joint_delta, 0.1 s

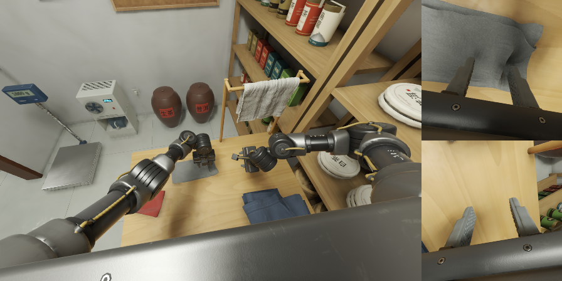R joints 56 44 -98 114 -38 -55 41, 470 -225 938, 49 10 -87, 87 0 49, 51. L joints 42 -13 -41 34 -50 -67 87, 517 -35 841, 0 0 -100, 0 -100 0, 50. Torso joints 938. Base. Head -9 54. Camera 122 -11 1624, 58 -9 -81, -15 -99 0

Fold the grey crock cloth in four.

L499503508509486490508500 E499500
